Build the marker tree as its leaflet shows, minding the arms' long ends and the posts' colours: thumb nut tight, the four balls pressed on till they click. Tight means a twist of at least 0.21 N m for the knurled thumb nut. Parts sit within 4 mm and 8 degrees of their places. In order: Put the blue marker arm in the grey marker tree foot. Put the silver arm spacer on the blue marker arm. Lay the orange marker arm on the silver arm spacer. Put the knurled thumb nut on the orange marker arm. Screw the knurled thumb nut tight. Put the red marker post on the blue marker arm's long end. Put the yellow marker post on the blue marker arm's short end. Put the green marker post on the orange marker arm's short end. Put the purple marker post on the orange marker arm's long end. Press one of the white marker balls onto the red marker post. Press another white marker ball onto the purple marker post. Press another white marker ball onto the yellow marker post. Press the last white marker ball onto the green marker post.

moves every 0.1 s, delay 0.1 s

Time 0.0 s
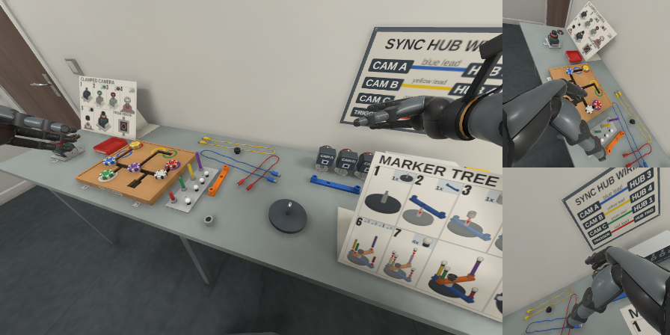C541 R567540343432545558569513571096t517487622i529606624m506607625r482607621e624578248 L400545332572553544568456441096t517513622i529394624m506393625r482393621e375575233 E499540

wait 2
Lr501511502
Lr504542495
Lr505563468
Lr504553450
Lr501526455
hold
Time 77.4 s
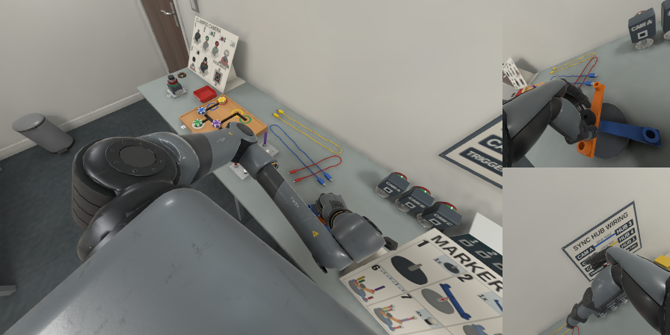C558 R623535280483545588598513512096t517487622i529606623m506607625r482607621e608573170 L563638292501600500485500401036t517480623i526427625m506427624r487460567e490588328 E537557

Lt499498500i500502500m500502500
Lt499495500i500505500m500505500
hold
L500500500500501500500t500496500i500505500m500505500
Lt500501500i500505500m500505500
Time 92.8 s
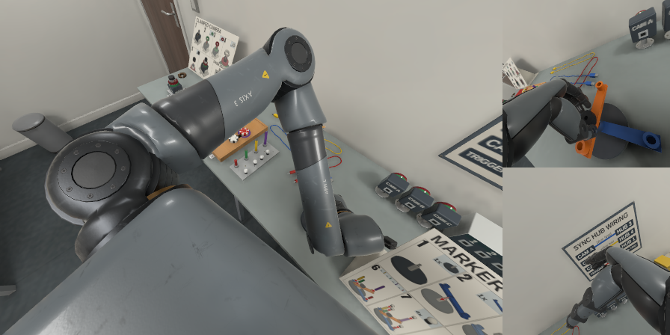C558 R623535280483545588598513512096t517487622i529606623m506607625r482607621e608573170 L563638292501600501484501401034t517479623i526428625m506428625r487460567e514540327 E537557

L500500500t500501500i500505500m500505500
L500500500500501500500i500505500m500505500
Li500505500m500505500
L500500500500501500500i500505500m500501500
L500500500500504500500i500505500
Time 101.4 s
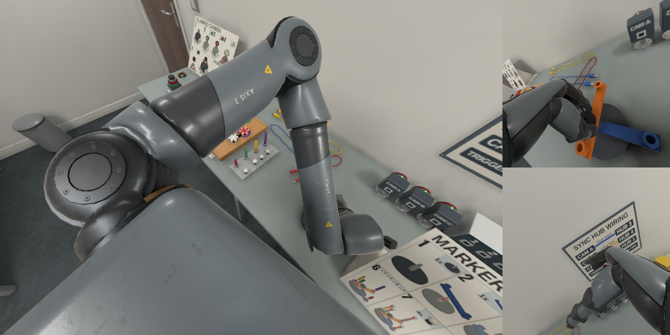C558 R623535280483545588598513512096t517487622i529606623m506607625r482607621e609572170 L563638293501600500483500402027t517479624i525437625m506433625r487460566e515536325 E537557

L499500500500540500500t501483496i500506497m500508497e487479507
L499499501501550500500t500482496i499507498m500508498r500500497
L499499501501552500500t500479494i499508497m500509497r500500497e477477513
L499500502500553500500t501476493i499510497m500510497
L500500502500553500500t501473491i499512496m500512495r500500497e470486517
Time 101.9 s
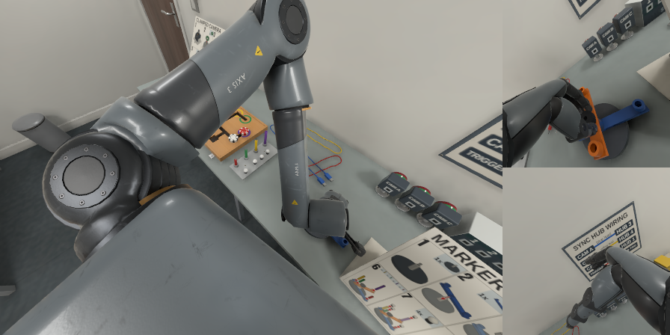C558 R623534280483545588598513512096t517487622i529606623m506607625r482607621e609572171 L563638292501600501424501435022t518476624i525438624m506436624r487460562e508527330 E537557

L500499502500554500500t501470490i499513496m500513495r500500497
L500500503500554500500t501469489i499513495m500513494
L500500503500554500500r500499498
L500500504501553501500r500499498
L500500504501553501500
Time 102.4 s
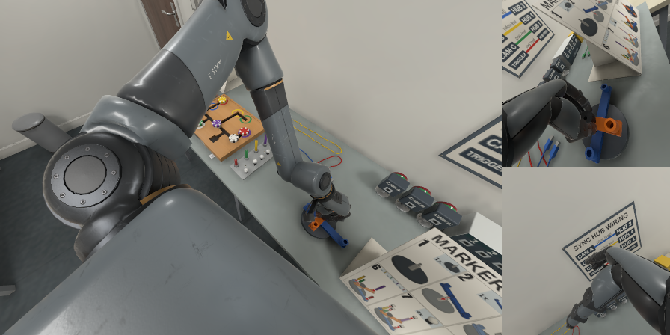C558 R623535280483545588598512512096t517487622i529606623m506607625r482607621e609573171 L563638291501600500404501528021t518475623i525439624m506436624r487459559e492527339 E537557

L501500504500551500500
L502500505499538500500m500514494r500499499e499524504
L502500504500525500500e503516501
L503500504500519500500e506510499
L503500503500518500500
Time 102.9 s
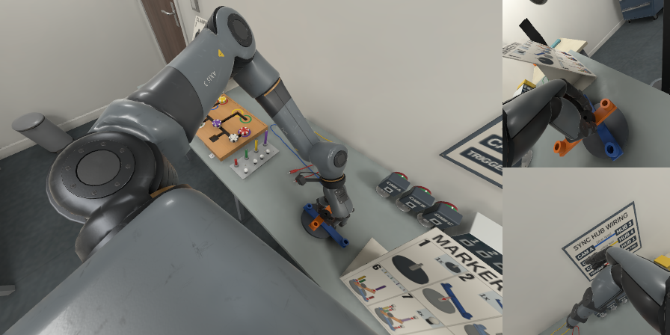C558 R623534280483545588598512512096t517487622i529606623m506607625r482607621e609572171 L562638291501600500452500587021t518474623i525437624m506435624r487458557e489538342 E537557

L503500503501517500500
L503500503501517500500
L504500503500517500500t500471490r500499500
L504500503500518500500
L504499502501518500500
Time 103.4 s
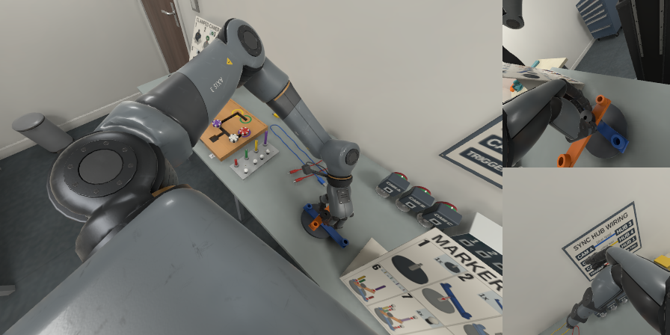C558 R623534280483545588598512512096t517487622i529606623m506607625r482607621e609572171 L562638292500600500486500599021t518474623i525437624m506435624r486457556e495542340 E537557

L504499502501517500500
L504499502500517500500
L504499502500518499500
L504499502501518499500
L504499501501517500500t499472490i499515495m500516493
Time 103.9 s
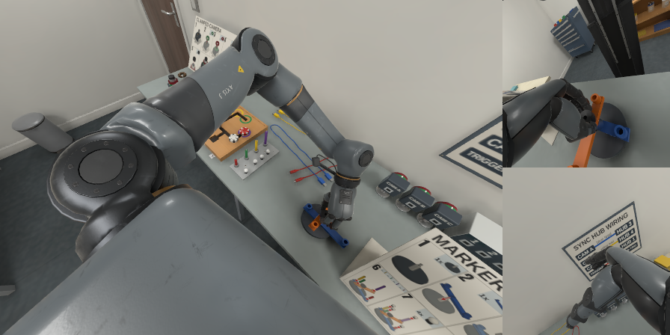C558 R623534280483545588598512512096t517487622i529606623m506607625r482607621e609572171 L562638292501600500519500598021t518474623i525437624m506435624r486457556e502543337 E537557

L504499501501517500500
L504499501500517500500
L504499501500518500500
L504499500501518500500
L504499500501518499500
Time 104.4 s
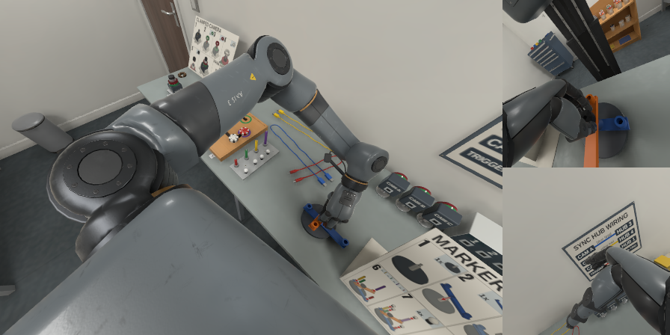C558 R623534280483545588598512512096t517487622i529606623m506607625r482607621e609572171 L562638292500600500546500589021t518474623i525437624m506434624r486457556e507544333 E537557

L504499500500518499500
L504499500500518500500
L504499500501517500500
L503498499501518499500t498472490
L503498499500518499500
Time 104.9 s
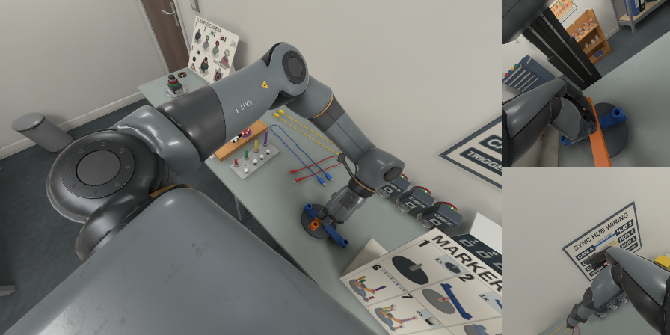C558 R623534280483545588598512512096t517487622i529606623m506607625r482607621e609572170 L562638292500600500572500569021t518474623i525437624m506434624r486457556e514545328 E537557

L503498499500518500500
L503498499500518500500
L503498499501518500500
L503498499501518500500
L502498499500518500500
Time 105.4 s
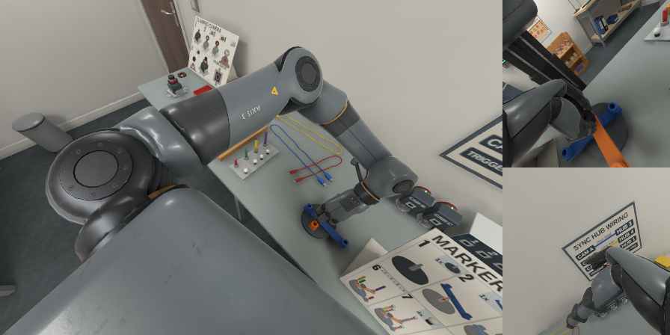C558 R623534280483545588598512512096t517487622i529606623m506607625r482607621e609572170 L562638292500600500591500542021t518474623i525437624m506435624r486457556e518544322 E537557

L502498499500518499500
L502498499500519499500e508491489
L502498499500519500500
L502498498501518500500
L501498499500517500500
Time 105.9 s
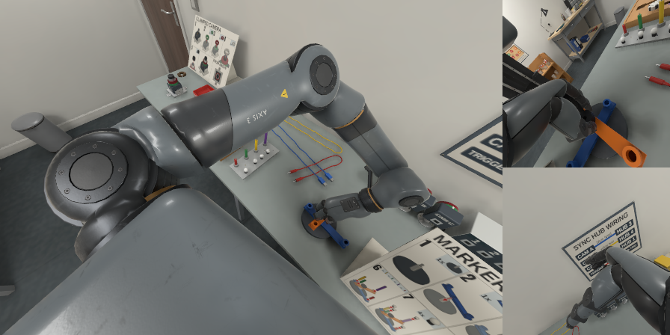C558 R623534280483545587598512512096t517487622i529606623m506607625r482607621e609572171 L562638292500600500599500511021t518474623i525437624m506435624r486457556e522541317 E537557

L501498499500512500500
L500500500500499500500t496472490
hold
hold
hold
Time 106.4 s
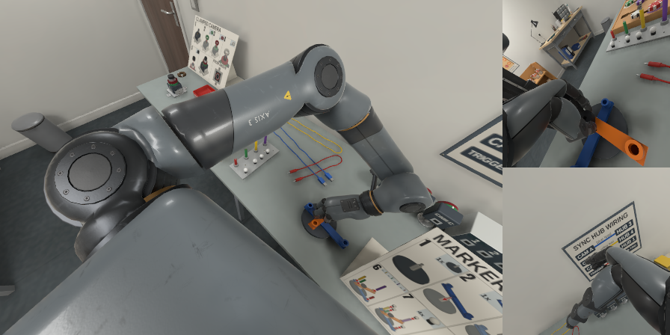C558 R623534280483545588598513512096t517487622i529606623m506607625r482607621e609572171 L563638292500600500600500501021t518474623i525438624m506435624r486457556e523541316 E537557

hold
L500499499500507500500
L500499499500513500500
L499499499500515500500
L499499499500515500500
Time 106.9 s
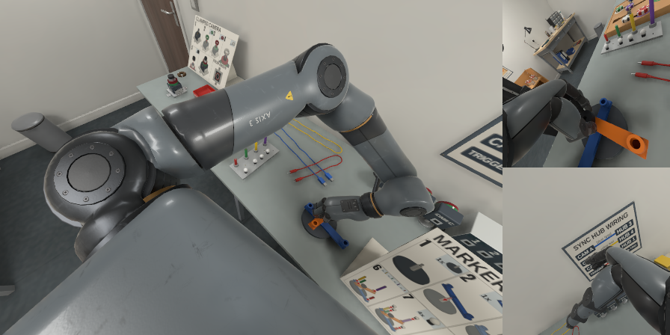C558 R623534280483545588598513512096t517487622i529606623m506607625r482607621e609572171 L562638292500600500599500487021t518474623i525438624m506435624r486457556e524539314 E537557

L499499499500514500500
L499499500500514500500t494472490i499514495
L499499500500509500500
hold
L499499499501502500500
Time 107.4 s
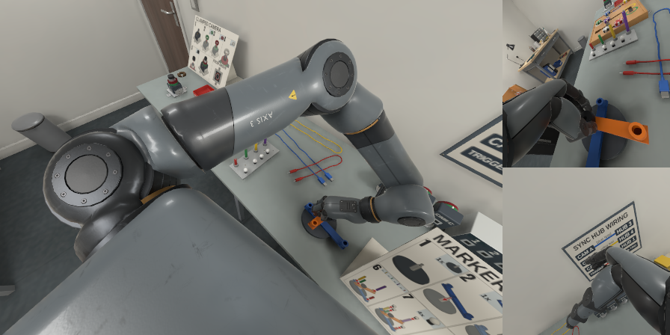C558 R623534280483545588598513512096t517487622i529606623m506607625r482607621e609572171 L562638292500600500596500471021t519474623i525438624m506435624r486457556e525538313 E537557

hold
Lt496478493i499510497m500512495
L499499500500501500500t498492498i500503499m500504498
L499499500500500500500t500501500i500499500m500499500
L499499500500499500500i500499500
L500499500500498500500t499501500i500498500m500498500
L500499500500498500500t499502500i500498500m500498500
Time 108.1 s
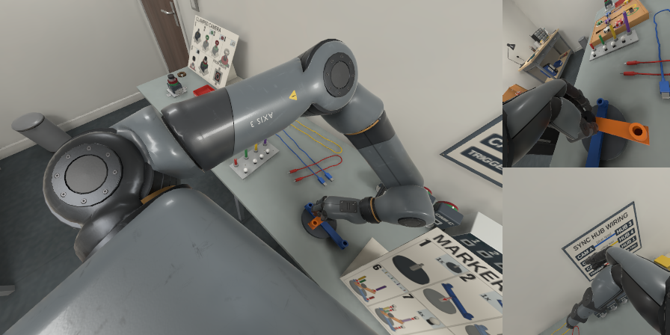C558 R623534280483545588598513512096t517487622i529606623m506607625r482607621e609572171 L562638292500600501596500473025t520477624i525436625m506434624r486457556e525538313 E537557

L500498499500497500500t498505500i501493500m500494500r500501502
L499492500500491499500t497508500i501490500m500491500r500501505
L499486501500485499500t498505500m500493500r500501505
L498483502500483500500t498501500m500497500r500501505
L496483503500482500500i500498500r500501505
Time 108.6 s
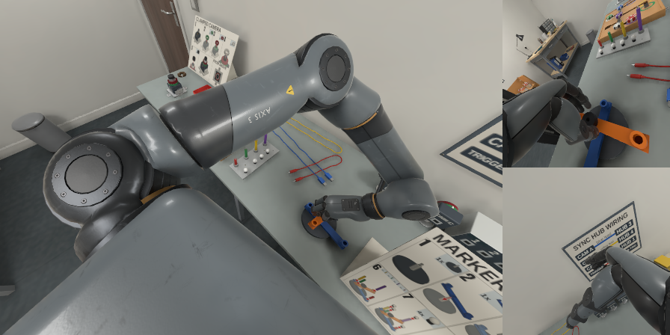C558 R623534280483545588598513512096t517487622i529606623m506607625r482607621e609572171 L562634292501600501599499486040t518483624i526427625m506425624r487458560e523537315 E537557

L493483505499482500500r500501504
L490482507499482500500t500499500r500501503
L487482510500481500500r500501502
L484483512500481500500
L483484513500482500500e476485518
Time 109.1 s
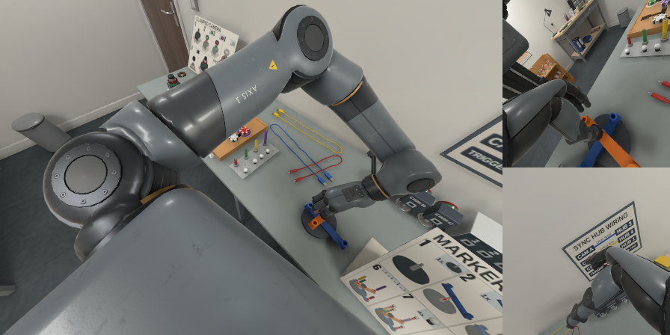C558 R623534280483545588598513512096t517487622i529606623m506607625r482607621e609572171 L558625296501600501598499521040t517482624i526425625m506425624r487460566e515531324 E537557

L483484513499482500500
L483484512499483500500
L485485511500484500500
L491491507500490501500
L497497502
